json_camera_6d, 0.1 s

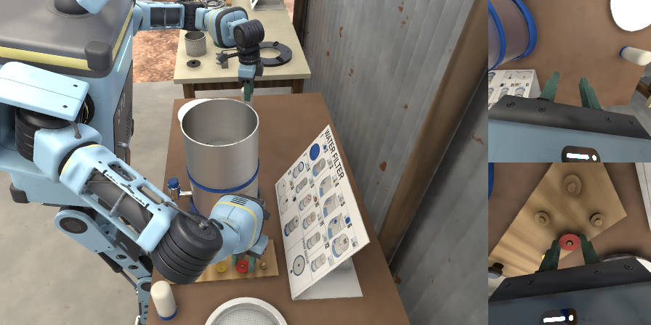R -3 288 1044, -7 81 58, 91 29 -30, 38. L 16 -231 1235, 1 71 70, 20 -69 70, 39. Base. Camera 962, -1 -72 -69
{"right": {"position": [-0.003, 0.288, 1.044], "rotation": [0.414, -0.506, 0.757, 0.908, 0.290, -0.302], "gripper": 0.038}, "left": {"position": [0.016, -0.231, 1.235], "rotation": [-0.980, -0.131, 0.147, 0.197, -0.689, 0.697], "gripper": 0.039}, "base": [0.000, 0.000, 0.000]}

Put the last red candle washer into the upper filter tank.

{"right": {"position": [-0.003, 0.272, 1.031], "rotation": [0.422, -0.503, 0.754, 0.904, 0.296, -0.308], "gripper": 0.035}, "left": {"position": [0.016, -0.231, 1.235], "rotation": [-0.980, -0.131, 0.147, 0.197, -0.689, 0.697], "gripper": 0.039}, "base": [0.000, 0.000, 0.000]}
